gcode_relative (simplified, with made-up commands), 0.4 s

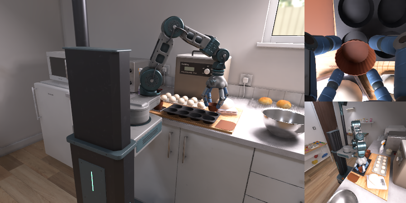R 426 -291 952, 0 0 -100, 75 66 0, 65, tips 0 -42 158, 42 0 158, 0 42 158, -42 0 157. Base. Camera -632 -446 1281, 85 43 -31, 46 -89 2

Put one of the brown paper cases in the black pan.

G91 G1 X0.0 Y-0.6 Z-14.9 A0.0 B0.0 C0.0 S62.5
